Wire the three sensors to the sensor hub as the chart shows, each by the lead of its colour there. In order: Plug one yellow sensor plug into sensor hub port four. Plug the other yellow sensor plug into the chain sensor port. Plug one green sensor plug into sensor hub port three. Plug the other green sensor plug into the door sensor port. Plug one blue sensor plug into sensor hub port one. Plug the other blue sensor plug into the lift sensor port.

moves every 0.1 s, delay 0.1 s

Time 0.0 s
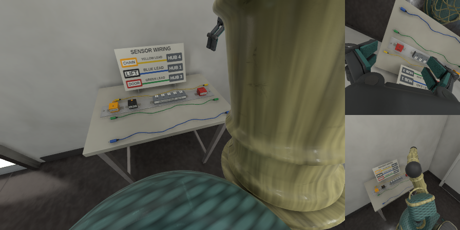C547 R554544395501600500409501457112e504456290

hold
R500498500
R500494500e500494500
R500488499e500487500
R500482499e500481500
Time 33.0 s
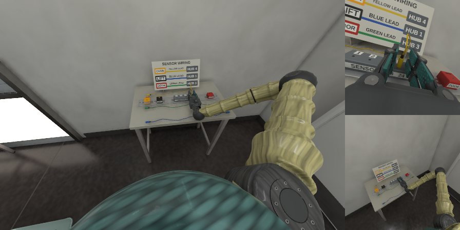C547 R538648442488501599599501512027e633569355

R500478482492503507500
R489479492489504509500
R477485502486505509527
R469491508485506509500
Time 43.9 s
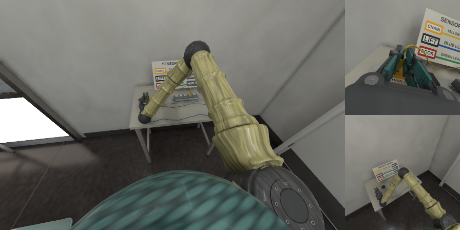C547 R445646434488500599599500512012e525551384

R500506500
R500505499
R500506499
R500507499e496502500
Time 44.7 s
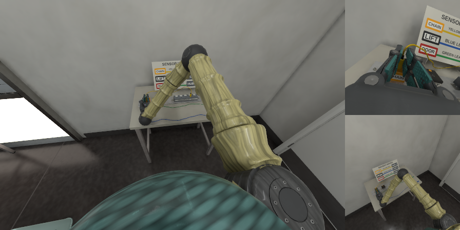C547 R444650434488499599599500512012e523554385

hold
hold
R500503499
R500500499
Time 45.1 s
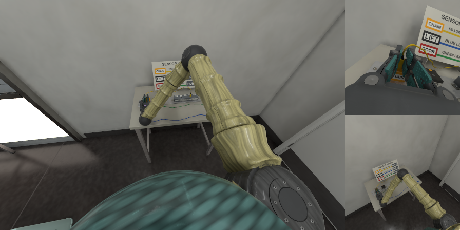C547 R444650434488499599599500512012e523554385

R500499499
R500498499
hold
hold
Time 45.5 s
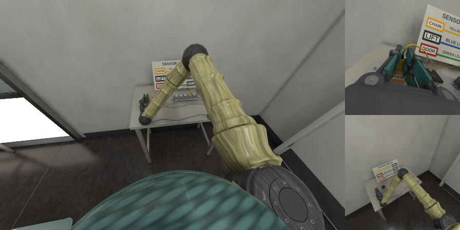C547 R445650434488500599599500512012e524553384

R500499499
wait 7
R500500500500500500515
hold
hold
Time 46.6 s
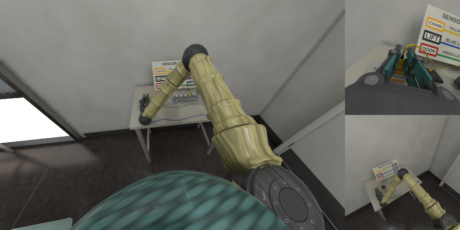C547 R445650434488500599599500512028e524553385

hold
hold
R500499499
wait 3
R500499499
R500498497
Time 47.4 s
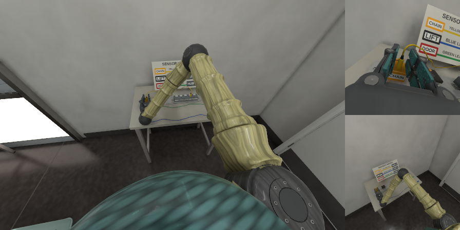C547 R445650434488500599599500512027e524553385

R500497495
R500497494499500501500
R501498493496502503500
R501498492492503506500
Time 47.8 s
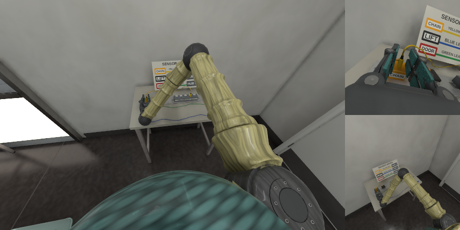C547 R445649431489503599599502511027e526552385

R501497491488504509500
R502497491486505510521
R501496491485506509500
R501496491486506509500
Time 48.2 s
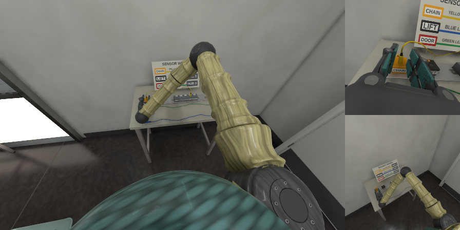C547 R445648428495521598598517502049e534551386

R501496492486506509500
R502495493485506508500e519495500
R502494494485507508500e516492499
R501493494485508507500e517496500
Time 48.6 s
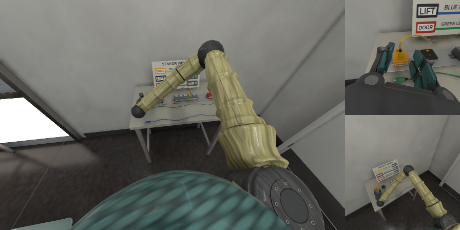C547 R446646424500542591595529487048e542549386

R500492496486508507500e516498500
R501492498486509507500
R501491499486509507500
R501491499486509507500
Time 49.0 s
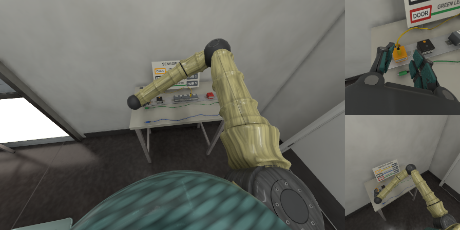C547 R447642423506560579588534468048e549549385

R503494499486510506500
R504499500486511506500
R503504500487511506500
R503508499488511506500
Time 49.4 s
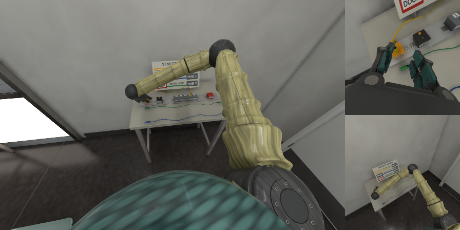C547 R448642423511576564578533447048e553550386

R502510499488512506500
R502510499488512506500
R501509500488512506500
R501509500488513506500
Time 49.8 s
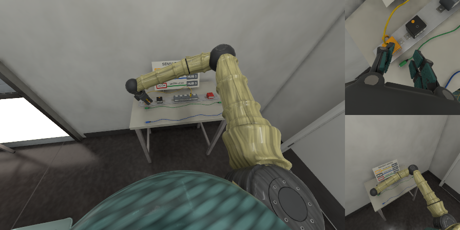C547 R449646423514587547564528428048e555556386

R500510499488513506500
R500509499489512506500
R500510499489513506500
R500509499490513506500
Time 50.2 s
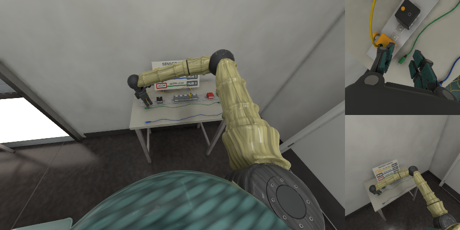C547 R449650422513595528545519413048e556561387

R500510499490513507500
R500509499490513507500
R500508499490513507500
R499506499490513507500
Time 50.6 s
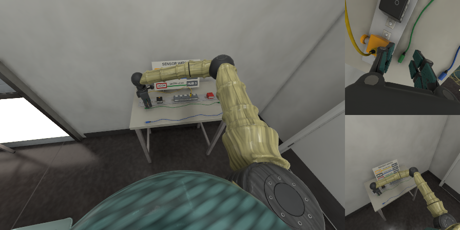C547 R449654422507599511525509404048e559567387

R500505499491512506500
R500503499493510505500
R500501500496506503500
hold
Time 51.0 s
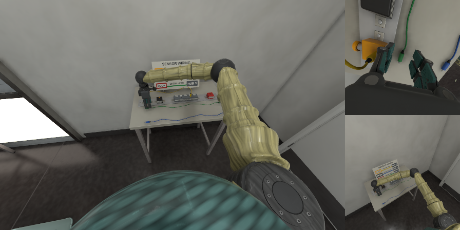C547 R449656422500600500511500401048e561570387

hold
hold
hold
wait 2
R499504499500500500482e501507500
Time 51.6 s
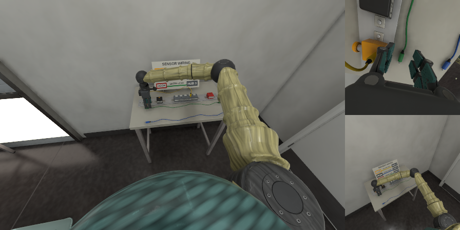C547 R449656422500600500511500401048e561570387

R499508498e501509500
R499512499e499505500
R499512500e499504500
R499512499
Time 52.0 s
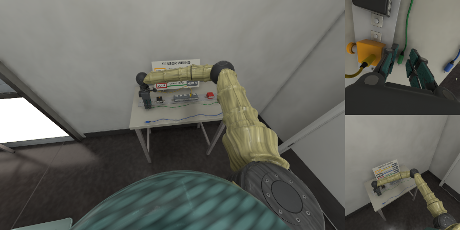C547 R449660421500600500511499401030e561573387

R499510499501499501500
R500508500
R500504500500500500500
hold
